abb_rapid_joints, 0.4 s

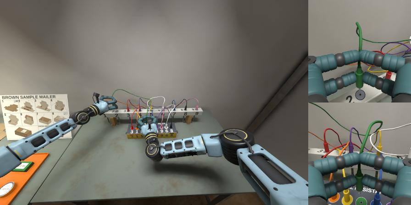R joints 72 17 -109 94 -29 -75 -157, 595 32 958, 98 20 3, 20 -98 0, 0, tips 19 -5 108, 19 6 108, -19 10 107, -19 -11 107. L joints 61 58 -71 87 -80 0 -115, 697 236 1020, 88 -47 -12, -47 -88 -1, 0, tips 19 5 108, 19 -7 108, -19 -11 107, -19 11 107. Torso joints 678. Base. Camera 142 -1 1394, 81 -3 -59, -3 -100 0
T_ROB_R: MoveAbsJ [71.7,16.7,-108.9,94.3,-29.3,-74.9,-156.8], vmax, fine, tool0;
T_ROB_R: g_MoveTo 0.0;
T_ROB_R: Set_thumb [18.6,-5.5,107.8];
T_ROB_R: Set_index [18.6,6.4,108.0];
T_ROB_R: Set_middle [-18.6,10.2,106.8];
T_ROB_R: Set_ring [-18.6,-11.4,106.7];
T_ROB_L: MoveAbsJ [60.9,57.7,-71.0,87.2,-80.3,0.4,-115.4], vmax, fine, tool0;
T_ROB_L: g_MoveTo 0.0;
T_ROB_L: Set_thumb [18.6,5.1,108.0];
T_ROB_L: Set_index [18.6,-6.5,107.7];
T_ROB_L: Set_middle [-18.6,-11.0,106.8];
T_ROB_L: Set_ring [-18.6,10.8,106.9];
Set_torso [678.2];
Set_base [0.0,0.0,0.0];

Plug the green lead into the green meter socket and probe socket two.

T_ROB_R: MoveAbsJ [65.8,7.0,-106.6,79.9,-26.7,-81.6,-157.3], vmax, fine, tool0;
T_ROB_R: Set_thumb [18.6,2.1,102.1];
T_ROB_R: Set_index [18.6,-5.7,98.3];
T_ROB_R: Set_middle [-18.6,0.2,99.4];
T_ROB_R: Set_ring [-18.6,-1.0,99.3];
T_ROB_L: MoveAbsJ [58.3,53.3,-76.4,84.0,-74.5,-16.8,-122.9], vmax, fine, tool0;
T_ROB_L: Set_thumb [18.6,-2.5,102.2];
T_ROB_L: Set_index [18.6,5.2,98.1];
T_ROB_L: Set_middle [-18.6,-0.6,99.4];
T_ROB_L: Set_ring [-18.6,0.5,99.4];
Set_base [0.2,0.0,0.0];
